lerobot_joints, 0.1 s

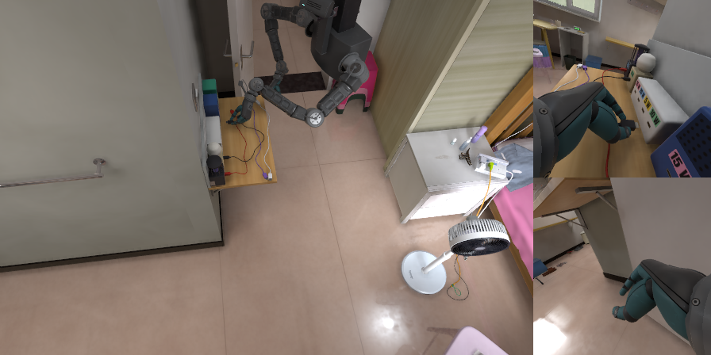R joints 34 71 -101 128 -49 -32 160, 301 -121 546, 6 74 -67, 100 -8 0, 14, tips 15 27 124, 15 68 126, 6 43 74, -10 40 66. L joints 57 11 -47 85 -8 -98 125, 721 122 854, 73 -17 -66, -23 -97 0, 6, tips 15 -31 124, 16 -60 125, 7 -44 63, -10 -43 56. Torso joints 112. Base. Camera 1180 1245 2357, -26 -43 -87, -87 49 1
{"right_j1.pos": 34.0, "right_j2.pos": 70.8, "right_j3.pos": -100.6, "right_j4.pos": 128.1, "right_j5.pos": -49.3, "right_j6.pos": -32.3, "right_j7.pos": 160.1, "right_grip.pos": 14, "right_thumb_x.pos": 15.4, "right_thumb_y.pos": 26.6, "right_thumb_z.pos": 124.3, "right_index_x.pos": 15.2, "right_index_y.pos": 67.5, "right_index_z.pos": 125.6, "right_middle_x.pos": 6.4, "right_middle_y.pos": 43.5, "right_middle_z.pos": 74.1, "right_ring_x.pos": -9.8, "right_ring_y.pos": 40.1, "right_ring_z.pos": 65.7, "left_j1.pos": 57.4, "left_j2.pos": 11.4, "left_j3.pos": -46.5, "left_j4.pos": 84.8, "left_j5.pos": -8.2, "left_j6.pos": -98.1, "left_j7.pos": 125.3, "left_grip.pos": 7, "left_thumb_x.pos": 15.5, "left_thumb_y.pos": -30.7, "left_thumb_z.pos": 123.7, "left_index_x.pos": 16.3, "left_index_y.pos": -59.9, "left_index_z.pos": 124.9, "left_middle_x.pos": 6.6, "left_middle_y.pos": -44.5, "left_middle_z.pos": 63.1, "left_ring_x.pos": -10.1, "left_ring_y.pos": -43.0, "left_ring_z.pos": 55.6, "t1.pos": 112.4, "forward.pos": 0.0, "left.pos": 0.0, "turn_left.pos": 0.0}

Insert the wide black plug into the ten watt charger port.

{"right_j1.pos": 34.0, "right_j2.pos": 70.8, "right_j3.pos": -100.6, "right_j4.pos": 128.1, "right_j5.pos": -49.3, "right_j6.pos": -32.3, "right_j7.pos": 160.1, "right_grip.pos": 15, "right_thumb_x.pos": 15.8, "right_thumb_y.pos": 26.0, "right_thumb_z.pos": 124.3, "right_index_x.pos": 14.7, "right_index_y.pos": 67.8, "right_index_z.pos": 125.5, "right_middle_x.pos": 6.2, "right_middle_y.pos": 43.5, "right_middle_z.pos": 74.1, "right_ring_x.pos": -9.8, "right_ring_y.pos": 40.4, "right_ring_z.pos": 65.7, "left_j1.pos": 59.0, "left_j2.pos": 9.5, "left_j3.pos": -46.4, "left_j4.pos": 79.4, "left_j5.pos": -8.7, "left_j6.pos": -95.6, "left_j7.pos": 125.6, "left_grip.pos": 0, "left_thumb_x.pos": 16.3, "left_thumb_y.pos": -39.9, "left_thumb_z.pos": 121.2, "left_index_x.pos": 17.5, "left_index_y.pos": -50.8, "left_index_z.pos": 122.1, "left_middle_x.pos": 6.6, "left_middle_y.pos": -44.5, "left_middle_z.pos": 63.1, "left_ring_x.pos": -10.1, "left_ring_y.pos": -43.0, "left_ring_z.pos": 55.6, "t1.pos": 112.5, "forward.pos": 0.2, "left.pos": 0.1, "turn_left.pos": 0.0}
